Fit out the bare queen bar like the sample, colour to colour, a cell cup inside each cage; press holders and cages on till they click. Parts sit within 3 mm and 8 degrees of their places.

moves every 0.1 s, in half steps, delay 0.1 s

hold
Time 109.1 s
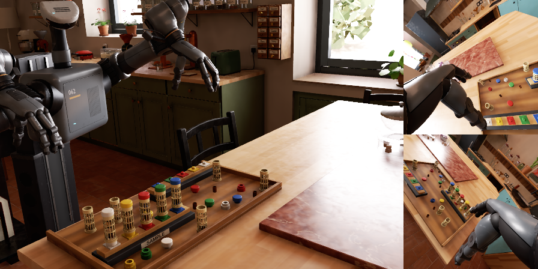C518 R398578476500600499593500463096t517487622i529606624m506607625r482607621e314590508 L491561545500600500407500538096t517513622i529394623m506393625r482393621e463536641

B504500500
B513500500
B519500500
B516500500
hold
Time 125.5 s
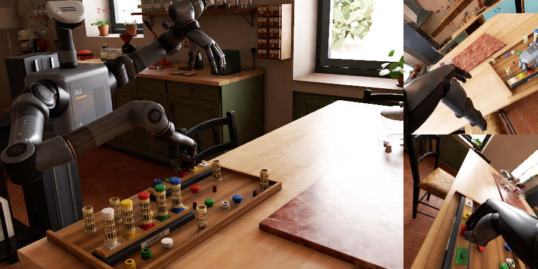C518 R478625546500600500584500555012t517532624i525561625m506560625r486542557e379597495 L499558612500600500420500560096t517513622i529394623m506393625r482393621e461544706

Rt500499500i500502500m500502500r500500501
Rt500498500i500502500m500502500r500500501
R500500500t500497500i500503500m500503500
R503498495500508500500t500493500i501507500m500507500r500499503
R507496490500516500500m500508500r500498506
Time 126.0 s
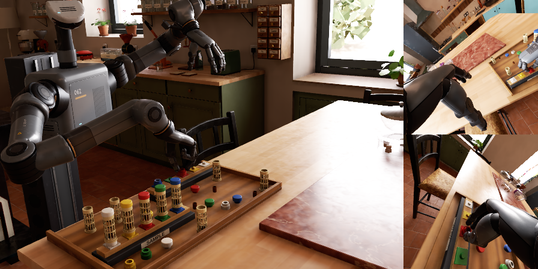C518 R478624546500600500583500555017t516530624i525564625m506563625r486542557e380597495 L498558612500600500420500560096t517513622i529394623m506393625r482393621e461544706

R508492488500520500500r500498507
R509492486500522500500m500502499r500499505
R518490475500526500500r500500503
R529490463500532500500r500500502
R533492454500536500500
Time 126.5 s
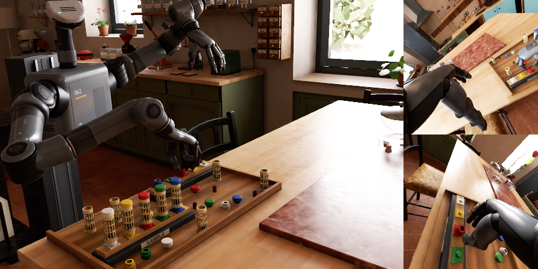C518 R482621541500600501594500535029t516524624i526570625m506570624r487540565e381596495 L498558612500600500420500560096t517513622i529394623m506393625r482393621e461544706

R534496452498538499500r500500501
R533498454498538499500
R534498456500536500500
R534498456500536500500
R532498456498536499500
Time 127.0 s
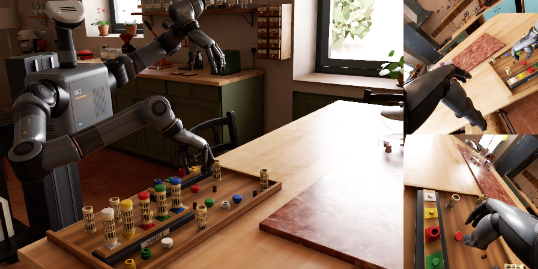C518 R490620529500600501600500504029t516524624i526570625m506570624r487540566e384596496 L498558612500600500420500560096t517513622i529394623m506393625r482393621e461544706

R532502456498536499500
R533502454498536499500
R535500455500538500500
R534502456500538500500
R532504456498536499500
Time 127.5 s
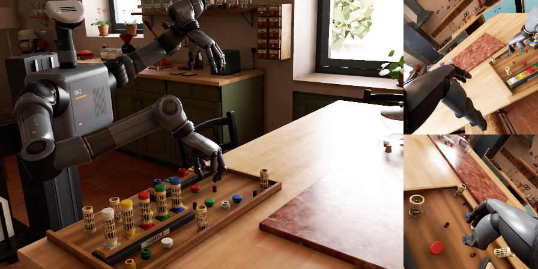C518 R500620515500600501594500466029t516524624i526570625m506570624r487540566e394597499 L498558612500600500420500560096t517513622i529394623m506393625r482393621e461544706

R532506456498536499500
R530508459498536499500
R526510464498536499500
R519510474500536500500
R512512484500534500500e526496515
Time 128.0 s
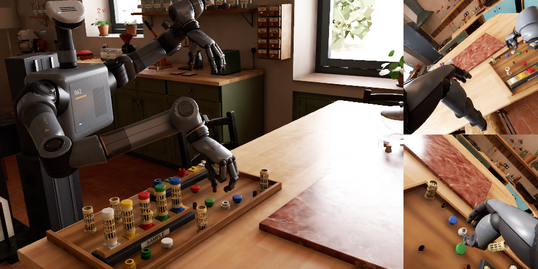C518 R508622505500600500579500439029t516524624i526570625m506570624r487540566e401597503 L498558612500600500420500560096t517513622i529394623m506393625r482393621e461544706

R506506492498520499500
hold
hold
R500498500500500500500
R500500500
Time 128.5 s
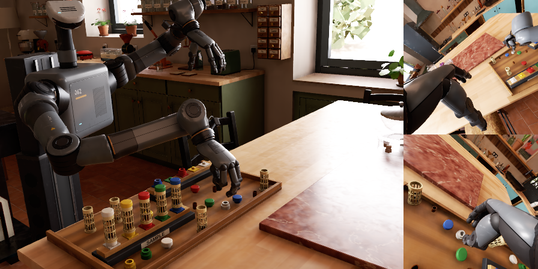C518 R510624503500600500569500427029t516524624i526570625m506570624r487540566e405596505 L498558612500600500420500560096t517513622i529394623m506393625r482393621e461544706

R499510502
R497528501
R497540501t501502500i500498500
R498540499t501506499i500496499m500498499r500500499
R498532499t500505500i499494500m500496500r500500501
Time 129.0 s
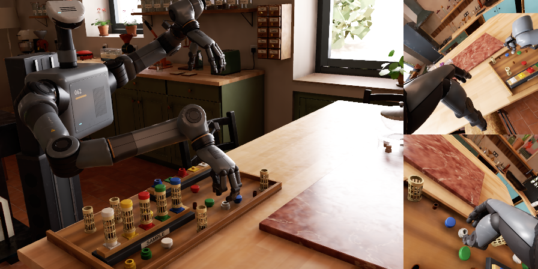C518 R509630503500600500569500427028t517525624i526569625m506570624r487540566e403599506 L498558612500600500420500560096t517513622i529394623m506393625r482393621e461544706

R500520500t500504500i499495500
R500510500t500502501i500496500m500496501r500500501
Rt500503500i499494500m500496500
Rt500499500i500499500m500495500
Rm500495500
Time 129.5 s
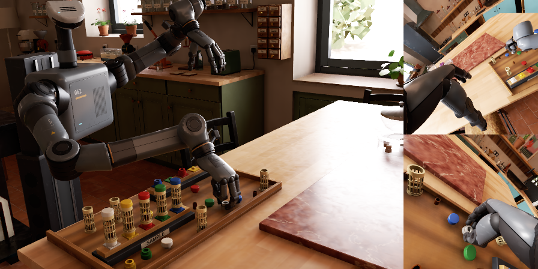C518 R509633503500600500568500427017t517530624i525563625m506565625r487540567e403600506 L498558612500600500420500560096t517513622i529394623m506393625r482393621e461544706

Rm500495500
Rm500495500
Rt500504499i500497499m500500499r500500499
Rt501509498i500496499m500499499r500500497
Ri500496499
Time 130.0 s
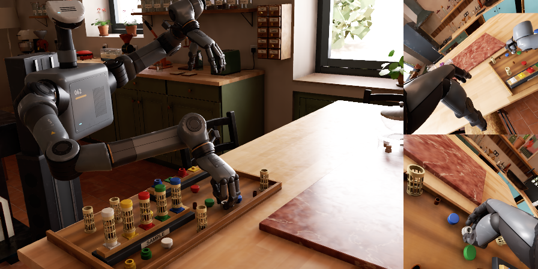C518 R509633503500600500568500427016t517528624i525562625m506559625r487540567e403600506 L498558612500600500420500560096t517513622i529394623m506393625r482393621e461544706

R498492508500494500500m500498499r500500497
R495474524500482500500t500505499m500497499r500500497
R490458544500474500500t500504499r500500497
R484452566500472500500r500500497
R481454582500472500500
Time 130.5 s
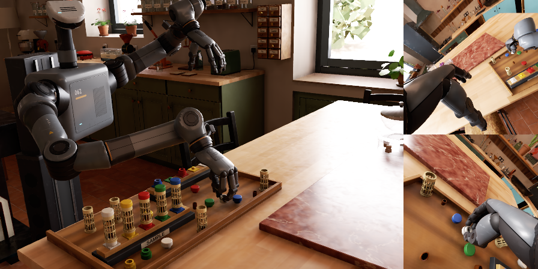C518 R508629508500600500576500435013t517531623i525561624m506560624r487540562e402599505 L499558611500600500420500560096t517513622i529394623m506393625r482393621e461544706

R482458589500472500500r500501498e500490496
R482462589502470501500t500505499
R482466589502470501500t500506499r500501498
R481472591502472501500i500496499m500496498r500501498
R480476594500472500500t501505499i500497499m500497498
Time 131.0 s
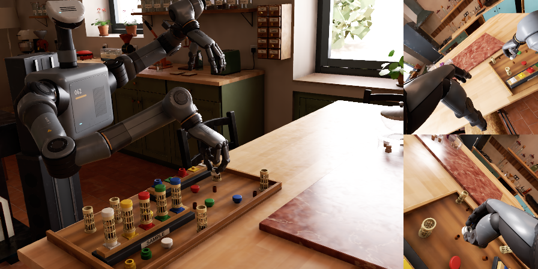C518 R503618531501600500591499459013t516531623i525561624m506560625r487541559e402598504 L498558612500600500420500560096t517513622i529394623m506393625r482393621e461544706

R479480596500472500500t501504499i500498500m500497499
R479486596500470500500r500500501
R479502590502470501500
R482520580502472501500e510508511
R488530558502472501500
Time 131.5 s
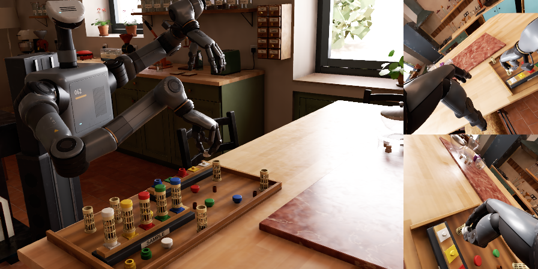C518 R497615559501600500599499487013t517531623i525561625m506560625r487542559e407599508 L498558612500600500420500560096t517513622i529394623m506393625r482393621e461544706

R494534532500472500500
R497528512500478500500
R499514502
R500504500
hold
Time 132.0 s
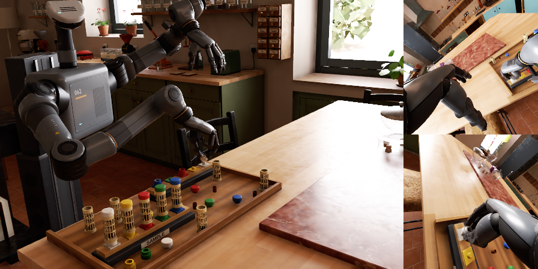C518 R496621565500600500600500505013t517531623i525561625m506560625r487542559e405601508 L498558612500600500420500560096t517513622i529394623m506393625r482393621e461544706

hold
R498504499
R496510498
R496514498
R498518499
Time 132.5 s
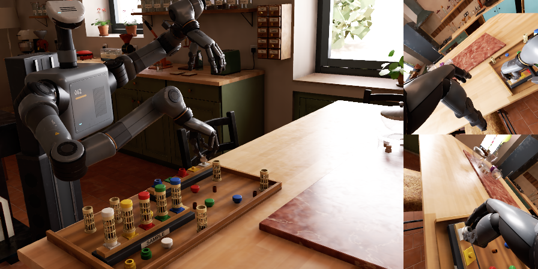C518 R496622565500600500600500505013t517531623i525561625m506560625r487542559e405602508 L498558612500600500420500560096t517513622i529394623m506393625r482393621e461544706

R496530498
R495540497i500497499m500497498
R495538497
R495528497t501505499m500497499
R498512499
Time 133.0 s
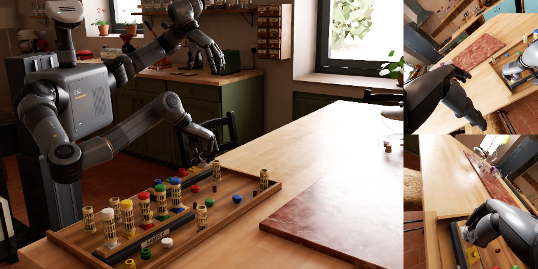C518 R495625565503600500600497505013t517531623i525561625m506561624r487542559e403604508 L498558612501600500420500560096t517513622i529394623m506393625r482393621e461544706

R502494501
R502492501
Rt501507499
Rt500506499
hold
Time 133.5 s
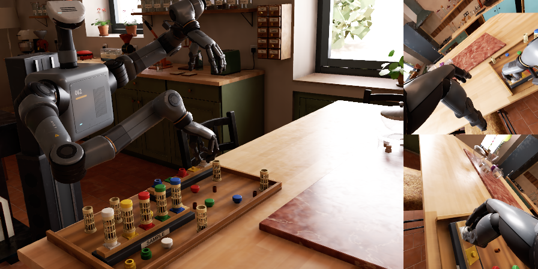C518 R495625565500600500600500505013t517531623i525560625m506560624r487542559e404603508 L499558612500600500420500560096t517513622i529394623m506393625r482393621e461544706

R500496500500498500500t500504499i500498499m500497499
Rt500501500i500499500m500499500
R500496500500498500500t500499500i500501500m500501500
Rt500499500i500501500m500502500
Rt500498500i500502500m500503500
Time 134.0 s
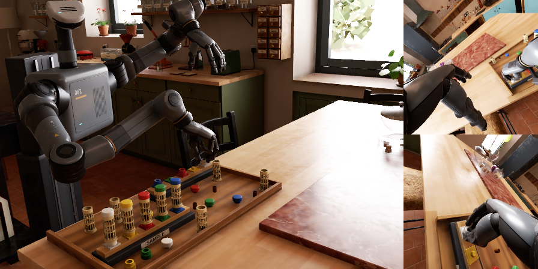C518 R495625565500600500600500506014t517530624i525561625m506561625r487542559e404603508 L498558612500600500420500560096t517513622i529394623m506393625r482393621e461544706

Rt500498500i500503500m500503500
R499498497t500494500i501507500m500506500r500500501
R495482482i501507500m500507500r500499504
R488464461r500499505
R481456433500498500500r500499505
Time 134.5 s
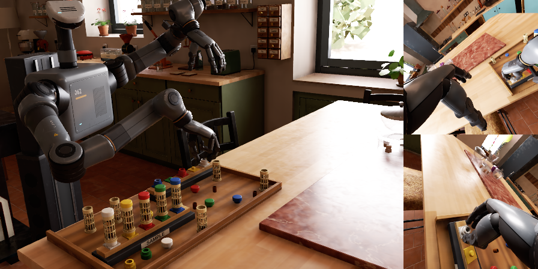C518 R495621563500600500600500506027t517525624i525569625m506568625r487541561e402601506 L499558612500600500420500560096t517513622i529394623m506393625r482393621e461544706

R473454412500496500500r500499504
R471458402502496501500
R470462400502496501500
R470466400r500500501e438466464
R470470400500498500500
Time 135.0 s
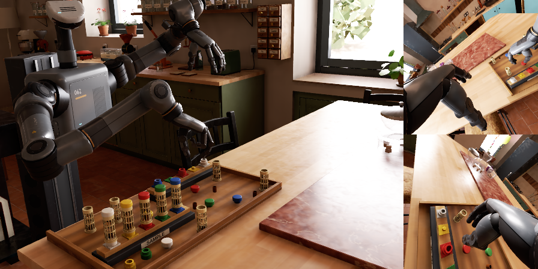C518 R488611541500600501600499509029t517524624i526570625m506570625r487540566e390596497 L498558612500600500420500560096t517513622i529394623m506393625r482393621e461544706

R471472398500496500500
R471474398
R471476398499496502500
R470480395
R470482395500498500500
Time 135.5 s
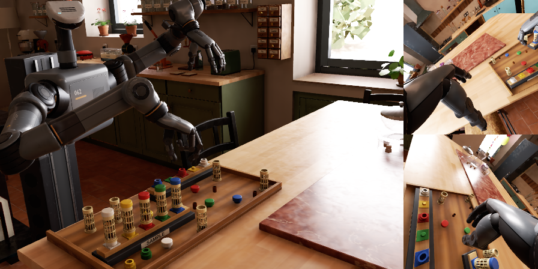C518 R480603513500600501599500513030t517524624i526570625m506570625r487540567e374588491 L498558612500600500420500560096t517513622i529394623m506393625r482393621e461544706

R467484396500496500500
R468488394
R468492394498498499500
R470498395498496499500
R470504395499496502500
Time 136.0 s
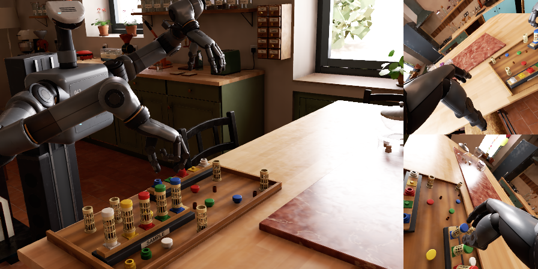C518 R472600484501600501599499516030t517524624i526570625m506570625r487540567e365584490 L498558612500600500420500560096t517513622i529394623m506393625r482393621e461544706

R469512397499498502500
R470522400499498502500
R471538407500496500500
R475556417498496499500
R483574443497496501500
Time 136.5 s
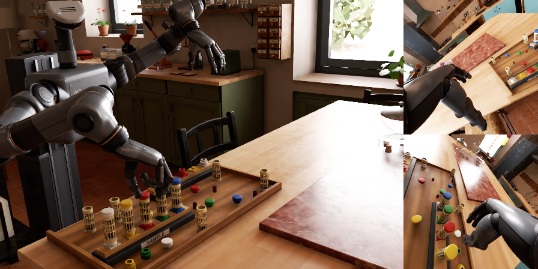C518 R464604457500600501598499519030t517524624i526570625m506570625r487540567e366583490 L498558612500600500420500560096t517513622i529394623m506393625r482393621e461544706

R492582470
R496572489500498500500
R499550497500496500500
R499524502
hold
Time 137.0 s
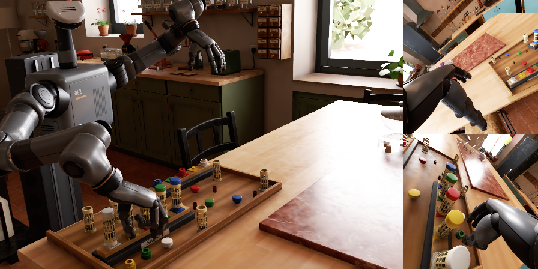C518 R461624448500600501597500523030t517524624i526570625m506570625r487540567e368590491 L498558612500600500420500560096t517513622i529394623m506393625r482393621e461544706

hold
hold
R503518499
R505536498t500501500i500499500m500499500
R503542499t501505499i500497499m500497499r500500499
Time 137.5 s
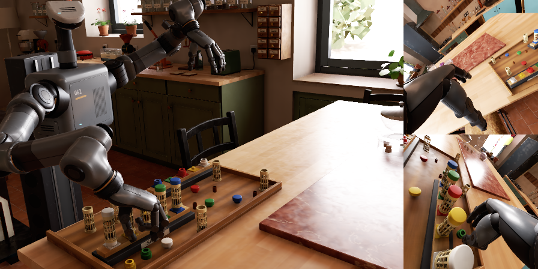C518 R461626448500600500597500523030t517524624i526570625m506570625r487540567e368592492 L498558612500600500420500560096t517513622i529394623m506393625r482393621e461544706

R500536500t500503500i500497500m500497500r500500501
R499524502t500505500i500495500m500495500r500500501
R499514502m500495500r500500501
Rt500504500i500495500m500494500e496496500
Rt500504500i500495500m500495500r500500499
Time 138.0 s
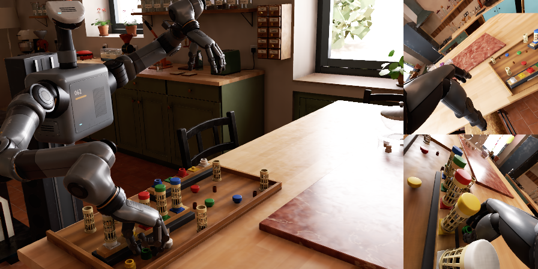C518 R462633448500600501597500523019t517529624i525565625m506565625r487540567e368594492 L498558612500600500420500560096t517513622i529394623m506393625r482393621e461544706

Rt500501500i500499500m500499500
Rt500504499i500499499m500499499
Rt501507498i500498499m500498499r500500497
Rm500498499
R500496500t501506498i500496499m500496498r500500497
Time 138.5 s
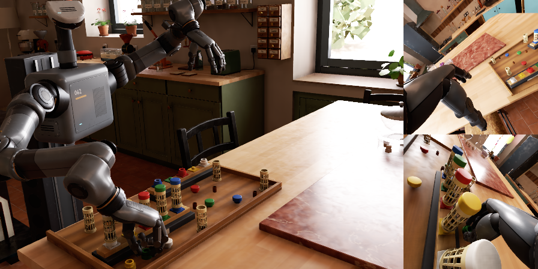C518 R462633448500600500597500523014t517531623i525563624m506562625r487540565e368593492 L498558612500600500420500560096t517513622i529394623m506393625r482393621e461544706

R500474500m500496499r500500497
R500448500m500497499r500500497
R500420500t500506499i500496499r500500497
R500406504
R500402518r500500497
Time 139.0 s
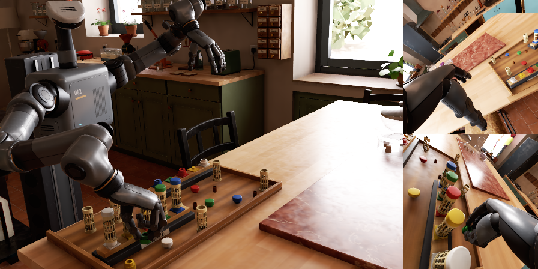C518 R462620448500600500597500523012t517532623i525562624m506561624r487540560e368589491 L498558612500600500420500560096t517513622i529394623m506393625r482393621e461544706

R503408535
R504422557
R508438577t501507498i500496499m500496498r500501499
R508458590500500500500e470486499
R507476596
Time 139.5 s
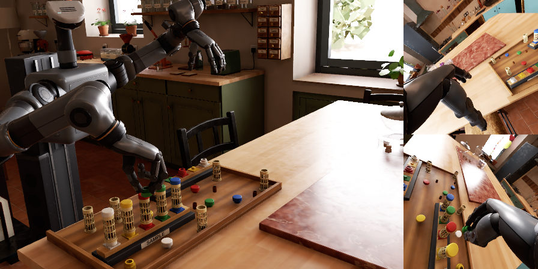C518 R463599463500600500597500523012t516532623i525562624m506561624r487541558e365583490 L498558612500600500420500560096t517513622i529394623m506393625r482393621e461544706

R508492599m500496499r500501499
R508502599
R509510602
R510516600
R508522599
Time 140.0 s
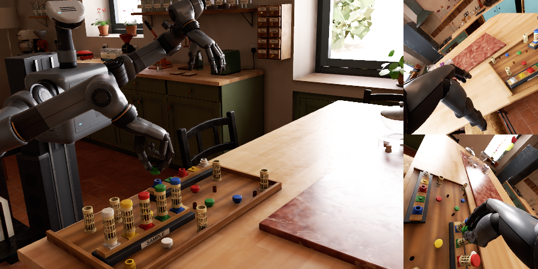C518 R465599490500600500597500523012t516533623i525562624m506561625r487542557e359582490 L498558612500600500420500560096t517513622i529394623m506393625r482393621e461544706

R508526599
R509530597
R508534595
R509540593
R508542590
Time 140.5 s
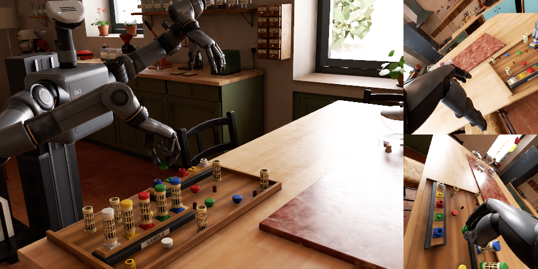C518 R467607517500600500597500523012t516533623i525562624m506561625r487542557e360586490 L498558612500600500420500560096t517513622i529394623m506393625r482393621e461544706

R507546583
R506548571
R504542548
R501534527
R498522513
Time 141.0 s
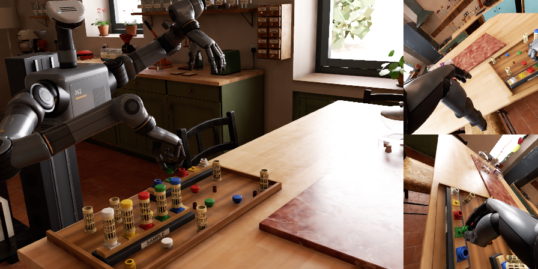C518 R469619535500600500597500523012t516533623i525562624m506561625r487542557e366593492 L498558612500600500420500560096t517513622i529394623m506393625r482393621e461544706

hold
hold
hold
R503504499
R503512499
R502516501
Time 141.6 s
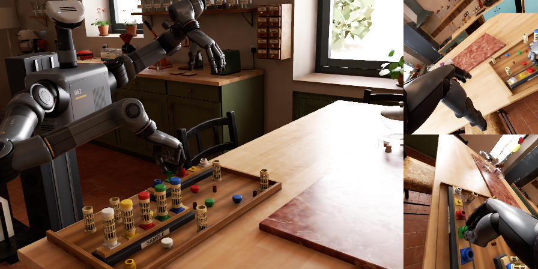C518 R469622536500600500597500523012t516533623i525562624m506561625r487542557e366595493 L498558612500600500420500560096t517513622i529394623m506393625r482393621e461544706

R500520500
R496530498
R493542497
R493540497
R495532496
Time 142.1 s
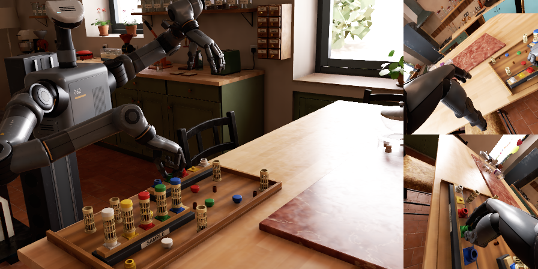C518 R469625536503600500597497523012t517533623i525561624m506560624r487542557e365597493 L498558612501600500420501560096t517513622i529394623m506393625r482393621e461544706

R499512497t501506499i500497500m500497500r500500501
R501496498
R503494499
Rt501508498i500496499m500496499
hold
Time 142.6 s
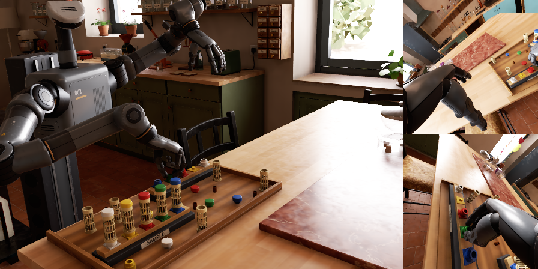C518 R469625536500600501597500523012t517532624i525561625m506560625r487542558e365597493 L499558612500600500420500560096t517513622i529394623m506393625r482393621e461544706

hold
Rt500506499i500497499m500497499r500501499
R500498500500498500500t500502500i500499500m500499500r500500499
Rt500499500i500501500m500501500r500499500
Rt500499500i500501500m500502500r500499501
R500498500t500498500i500502500m500503500
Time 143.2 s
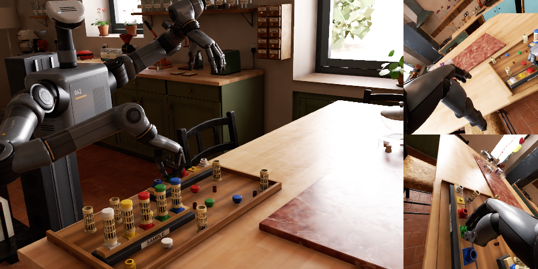C518 R469625536500600500597500524014t517531624i525562625m506560625r487542557e365596493 L498558612500600500420500560096t517513622i529394623m506393625r482393621e461544706

R499494497t500498500i500503500m500503500
R497480483t500494500i501506500m500507500r500500501
R494462466500502500500t500494500i501507500m500508500r500499505
R490452442r500499505
R488450423i500502500r500499506
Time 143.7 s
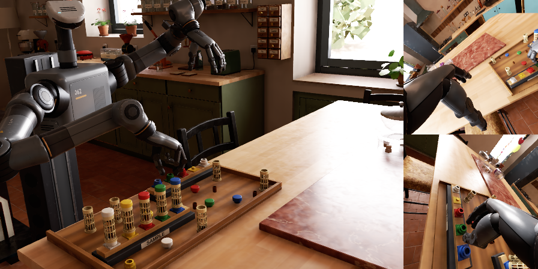C518 R469620532500600500597500523025t517526624i525568625m506567625r487541559e364593492 L499558612500600500420500560096t517513622i529394623m506393625r482393621e461544706

R487452412r500500504
R486458409r500500503
R485462406r500500502
R485466406
R484468404
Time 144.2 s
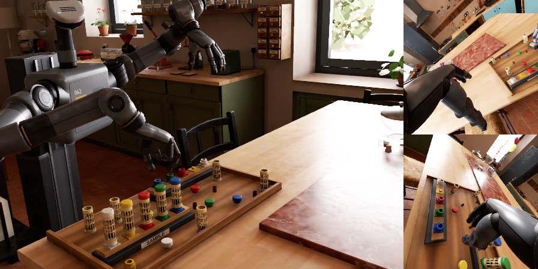C518 R465607506501600500597499523030t517524624i526570625m506571625r487540566e355584490 L498558612500600500420500560096t517513622i529394623m506393625r482393621e461544706

R484474404
R485476402
R485480402
R485484402
R485490402
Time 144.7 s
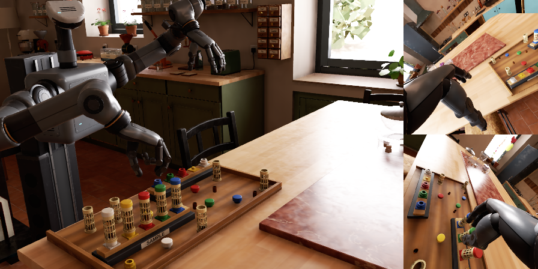C518 R461601482500600501597500523030t517524624i526570625m506571625r487540567e355581490 L498558612500600500420500560096t517513622i529394623m506393625r482393621e461544706

R485496402
R485504402
R485514402
R486526405
R487546416
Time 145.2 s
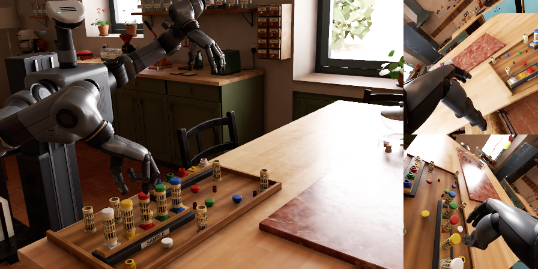C518 R457600455500600501597499523030t517524624i526570625m506571625r487540567e362581490 L498558612500600500420500560096t517513622i529394623m506393625r482393621e461544706

R488562428
R491576449
R496578471e507518503
R497566488
R499544497
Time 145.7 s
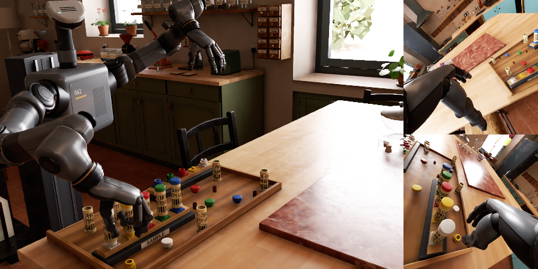C518 R454617438500600501597500523030t517524624i526570625m506571625r487540567e369585490 L498558612500600500420500560096t517513622i529394623m506393625r482393621e461544706

R500522500
R500506500
hold
hold
R499518502
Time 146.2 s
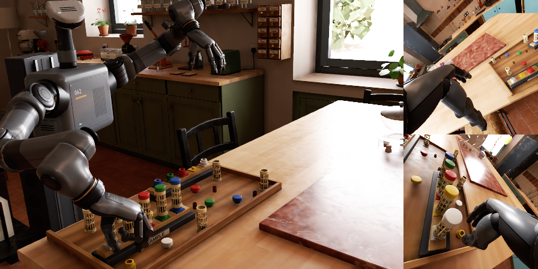C518 R454623438500600500597500523030t517524624i526570625m506571625r487540567e369587491 L498558612500600500420500560096t517513622i529394623m506393625r482393621e461544706

R499538502t500502500i500499500m500499500
R500544500t500506499i500497499m500497499r500500499
R501538498t500503500i500497500r500500501
R500526500t500505500i499495500m500494500r500500501
R499512502r500500501
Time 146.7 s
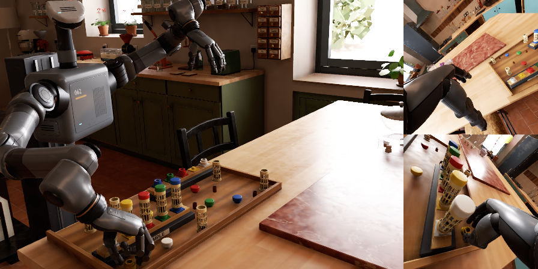C518 R454633438500600500597500523023t517528624i525567625m506568624r487540567e369590491 L498558612500600500420500560096t517513622i529394623m506393625r482393621e461544706

R499504502t500505500i499494500m500495500
Rt500505500i499494500m500494500
R500500500t500501500i500499500m500499500
Rt501505498i500498499m500498499r500500499
Rt501508497i500498498r500500497
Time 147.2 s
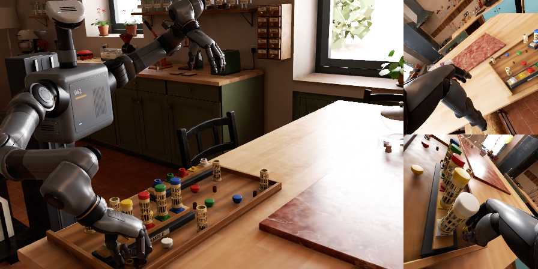C518 R454633438500600500597500523016t516530624i525563625m506562625r487540567e369591492 L498558612500600500420500560096t517513622i529394623m506393625r482393621e461544706

Ri500497499
Ri500495499m500496499r500500497
Rt500506499r500500497
R500498500t500505499r500500497
R500474500t501506499r500500497
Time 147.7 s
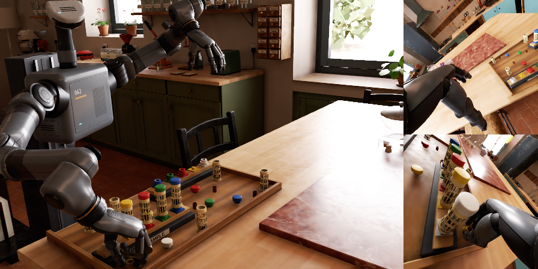C518 R454633438500600500597500523013t517532623i525562625m506561624r487540562e369591491 L498558612500600500420500560096t517513622i529394623m506393625r482393621e461544706

R501446503t501507499r500500497
R504418511t501505499i500498499m500498499r500501498
R505404522
R511402538i500497499
R515410553
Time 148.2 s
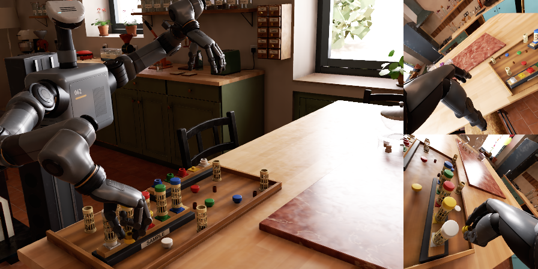C518 R455612443500600500597500523013t517533624i525562624m506561625r487541559e367584490 L498558612500600500420500560096t517513622i529394623m506393625r482393621e461544706

R518426569e478474496
R523442582
R525458592t500506498r500501499
R526470599t500507498i500496499m500497498
R527484601r500501498
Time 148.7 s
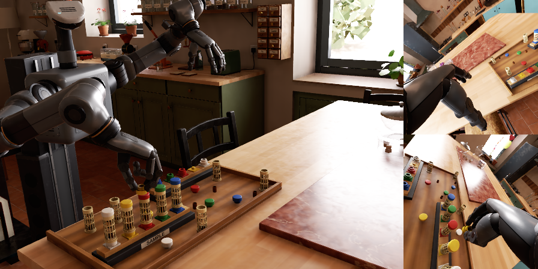C518 R461598463500600500597500523012t517533623i525562624m506561625r487542559e362580489 L498558612500600500420500560096t517513622i529394623m506393625r482393621e461544706

R529490602t501507498
R529500602m500496499
R529506602
R528512600
R530516600
